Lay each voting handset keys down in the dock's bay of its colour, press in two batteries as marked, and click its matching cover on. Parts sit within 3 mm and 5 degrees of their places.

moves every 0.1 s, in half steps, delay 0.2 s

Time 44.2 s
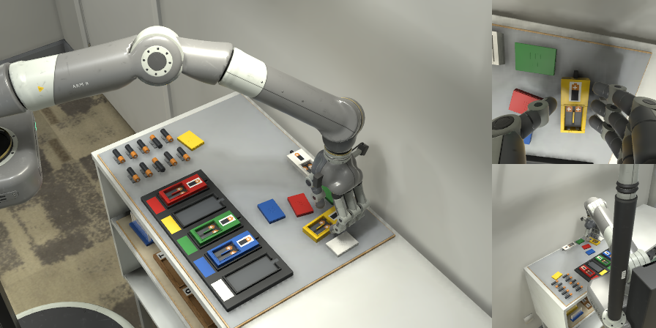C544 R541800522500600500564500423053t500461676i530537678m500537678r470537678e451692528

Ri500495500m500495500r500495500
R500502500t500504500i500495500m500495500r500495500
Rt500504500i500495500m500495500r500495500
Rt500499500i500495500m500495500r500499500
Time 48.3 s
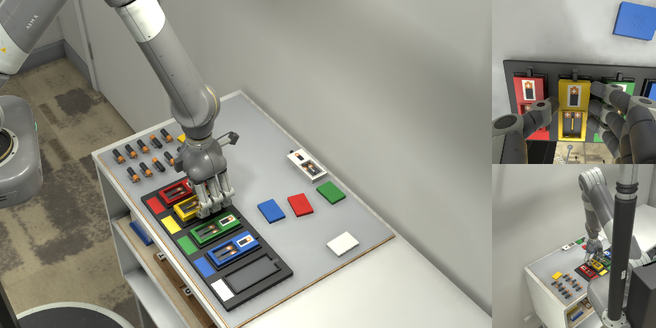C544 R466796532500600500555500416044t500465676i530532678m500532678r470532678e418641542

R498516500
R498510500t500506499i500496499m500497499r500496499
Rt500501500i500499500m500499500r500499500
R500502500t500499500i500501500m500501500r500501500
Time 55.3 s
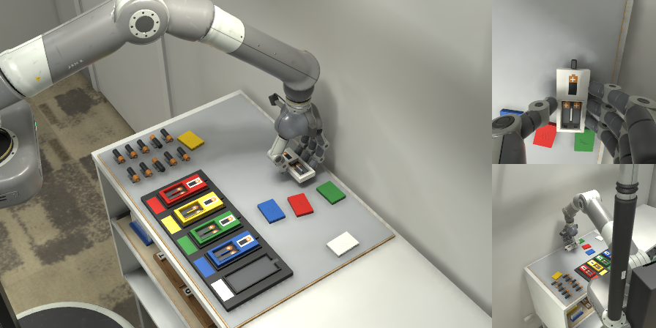C544 R523797563500600500583500555044t500462675i530529678m500529678r470529678e442675541

R496484489500506500500
R491470471500516500500
R479466439500534500500
R468472406500550500500
R463484389500558500500
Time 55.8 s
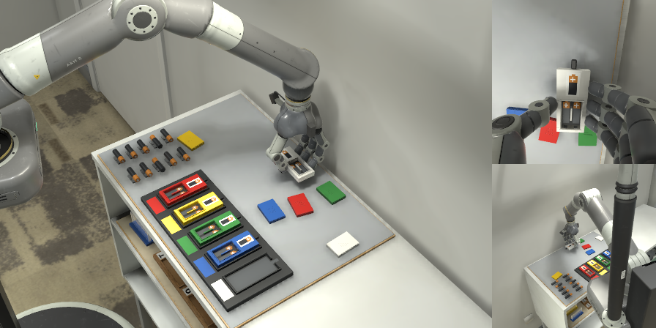C544 R521793559500600500588500547044t500462675i530529678m500529678r470529678e440668538

R461494385500562502500e482456471
R461500385500562502500
R461500385500562500500
R460500383500562500500
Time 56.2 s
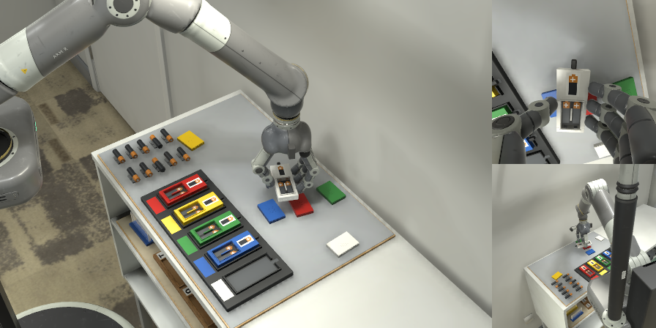C544 R514790537500600500600500509044t500462675i530529678m500529678r470529678e437659532

R461498385500562502500
R463500385498562502500
R463500387498562502500
R461504387500560500500
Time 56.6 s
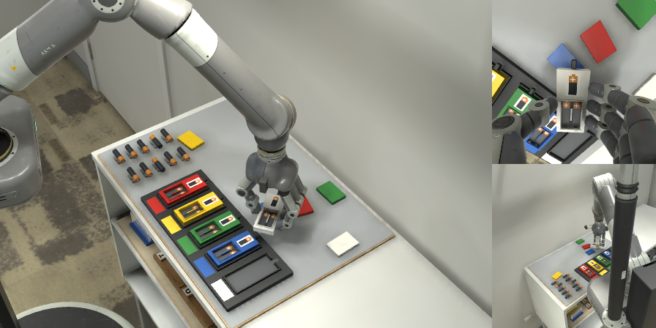C544 R505790512500600500592500461044t500462675i530529678m500529678r470529678e434652524

R462512393500556500500
R473522422498542500500
R486528458498524500500
R495520483498510500500
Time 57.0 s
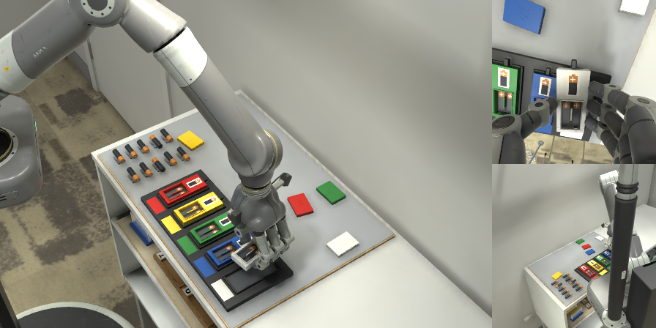C544 R496791487500600500565500424044t500462675i530529678m500529678r470529678e434651516

R499508494
R500500498500500500500
R500500500
R500500500
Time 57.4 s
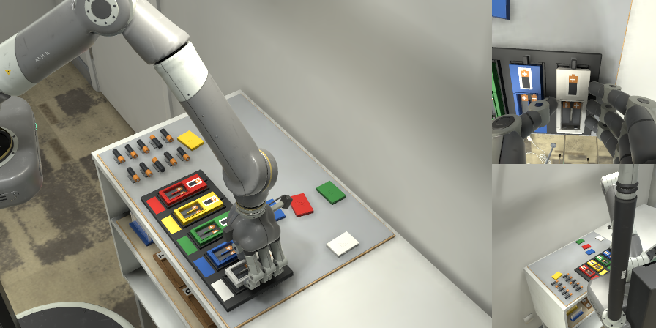C544 R494795481500600500555500417044t500462675i530529678m500529678r470529678e436653514

hold
R498500500
R498510502
R498518502
R500518500
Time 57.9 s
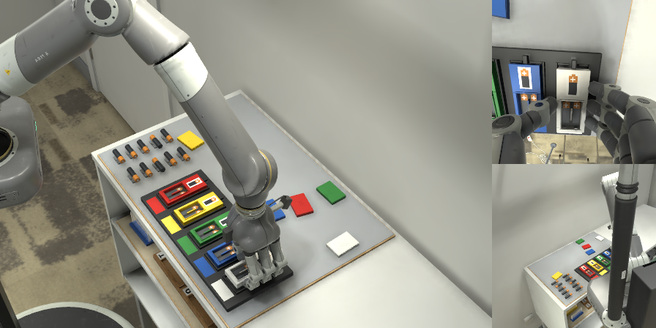C544 R494795481500600500555500417044t500462675i530529678m500529678r470529678e436653514

R500510500t500507499i500496499m500497499r500496499
R500504500t500502500i500499500m500499500r500499500
Rt500499500i500501500m500501500r500501500
Rt500498500i500502500m500502500r500502500
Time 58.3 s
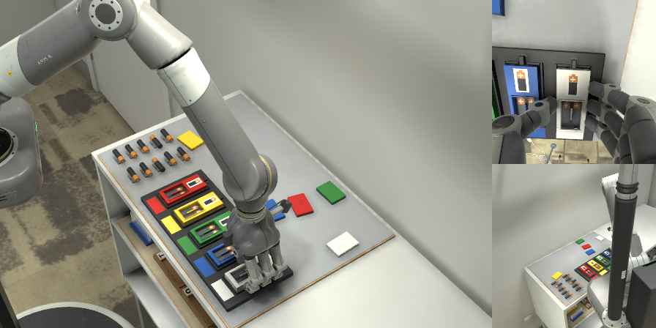C544 R494799481500600500555500417044t500462675i530529678m500529678r470529678e437655514

Rt500497500i500504500m500504500r500504500
Ri500503500m500503500r500503500
hold
Rt500501500i500504500m500504500r500505500
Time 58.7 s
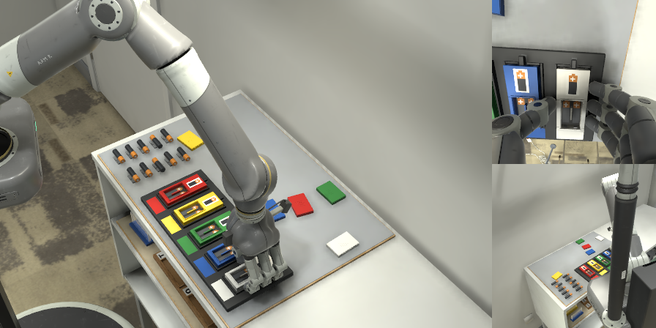C544 R494799481500600500555500417048t500460676i530531678m500531678r470531678e437656514

Rt500502500i500504500m500504500
hold
hold
R500484500
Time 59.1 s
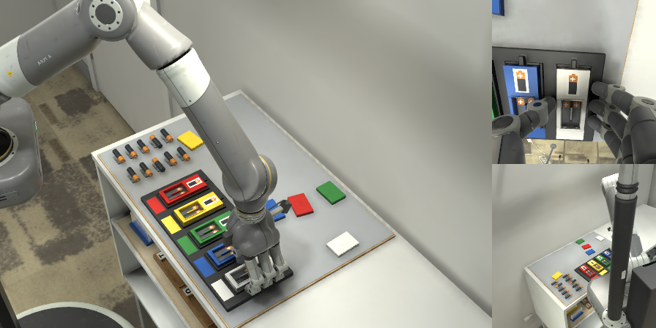C544 R494799481500600500555500417053t500460676i530536678m500536678r470537678e437656514

R500468500
R498460500
R498464500
R500476500
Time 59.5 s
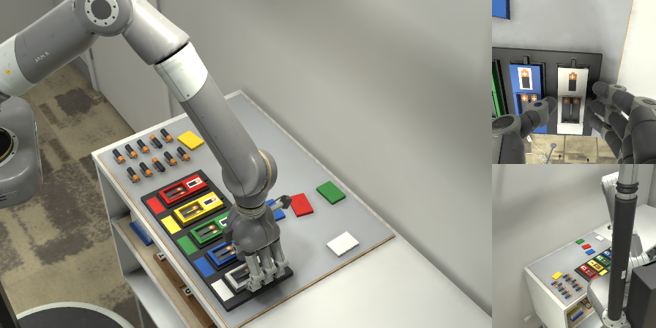C544 R494794481500600500555500417053t500460676i530537678m500537678r470537678e436653514

R500488502
hold
hold
R500500498
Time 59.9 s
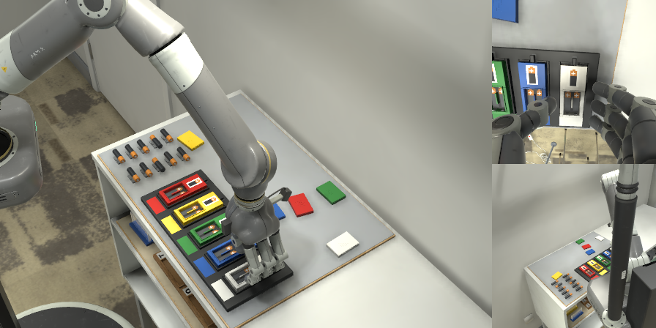C544 R494790481500600500555500417053t500460676i530537678m500537678r470537678e433650515

hold
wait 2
Rt500498501i500505501m500503501r500505501
Rt500486505i500521503m500516504r500520502
Rt500465505i500555498m500535504r500551500
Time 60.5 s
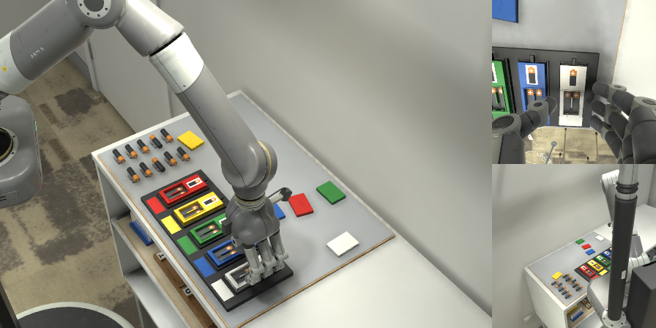C544 R494790481500600500555500417053t500460676i530537678m500537678r470537678e433650515

Rt500452500i500572486m500544500r500568488
Rt500459496i500564477m500539496r500559482
Rt500473494i500533484r500540479
Rt500488496i500516489r500519487
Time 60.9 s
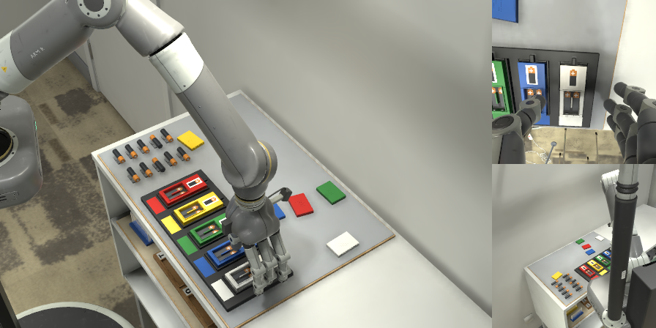C544 R494790481500600500555500417111t500433681i530585679m500567683r470582680e433650515

Ri500508493r500511491
Rt500498499r500506495
R495500507t500507500i500503497m500492500
R488500521t500511500m500488500
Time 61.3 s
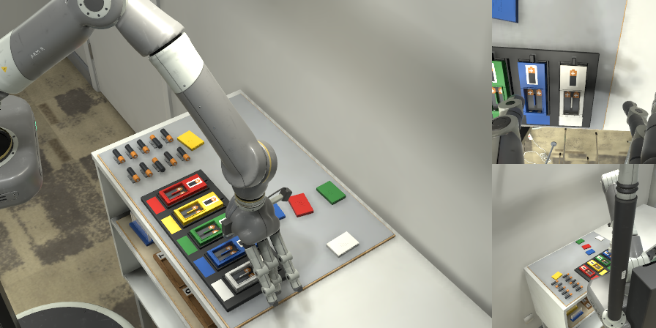C544 R494790481500600500555500417152t500408676i530622660m500590678r470621660e433650515

R476498545t500511500m500489500
R462498570t500509499m500490499
R453500586498502498500t500508499m500489499
R450500591t500507499m500489499
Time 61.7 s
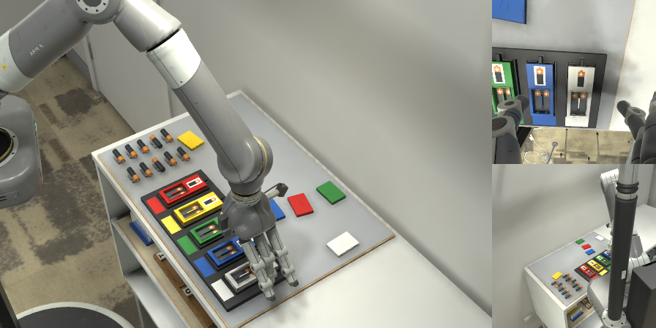C544 R490790488500600500555500417136t500419677i530621660m500578679r470625656e430646520

R452500590t500507500m500488500
R451500588t500507500m500487500
R451500588500500500500t500507500m500487501
R449500589t500508500m500487500
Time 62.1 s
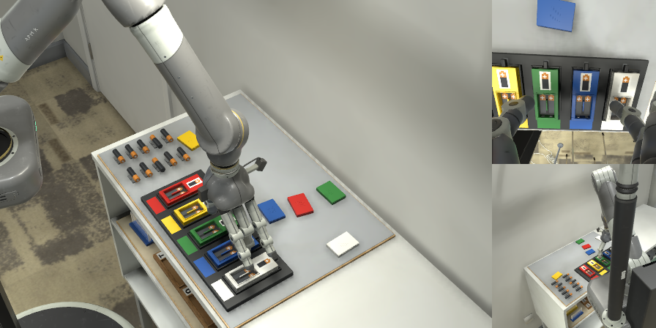C544 R480790506501600499554498416117t500426676i530621660m500566678r470625657e424642529

R449500589498500500500t500509500m500488500
R452500590t500509500m500488500
R452500590t500509500m500488500
R451500588500498500500t500510500m500495500
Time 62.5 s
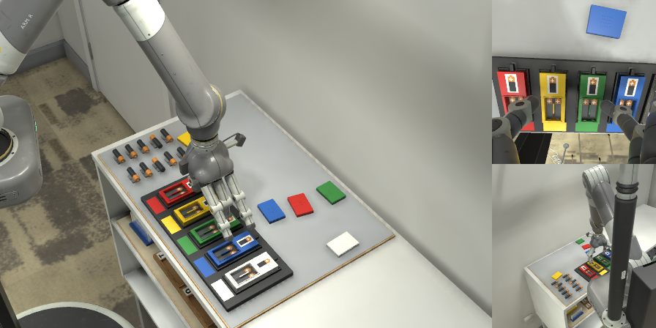C544 R468790528502600497554497416091t500435676i530621660m500549678r470625657e413637543

R451500588500498498500t500510500m500495500
R452500590500500498500t500510500
R449500589t500511500
R451500588498500500500t500511500
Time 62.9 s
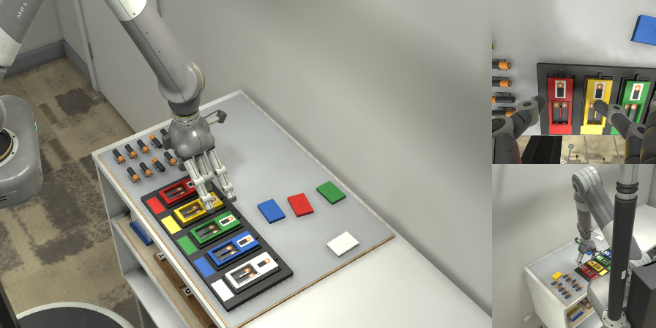C544 R459790546503600497555496416074t500444676i530621660m500542678r470625657e406636551

R453508586t500501499i500503497m500496499r500499501
R452524584500500500500t500503499i500501499m500491498r500495504
R462532568i500504497m500499500r500499500
R475532543t500506500i500503497m500496500r500499501
